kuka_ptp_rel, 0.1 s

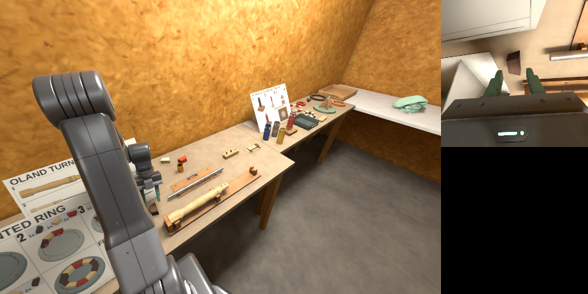R joints 7 42 94 7 65 -5, 434 -88 60, -34 15 -93, -12 -99 -11, 44. Torso joints 453. Base. Camera -100 -54 689, 63 -49 -60, -61 -79 0

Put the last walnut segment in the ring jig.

PTP_REL {A1 -0.14, A2 0.61, A3 0.40, A4 0.12, A5 -1.02, A6 -0.04}
